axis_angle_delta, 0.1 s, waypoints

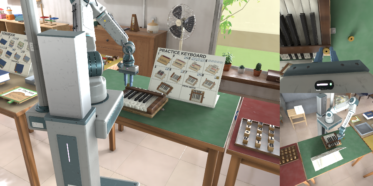R 411 -99 861, -1 0 -100, 27 96 0, 23. Base. Camera -880 -396 1431, 89 16 -43, 18 -98 2

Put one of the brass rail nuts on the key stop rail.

position: 0.1 0.0 0.1; rotation: 0.00 -0.01 1.00 36.0; gripper: 3.1
base: 0.0 0.0 0.0
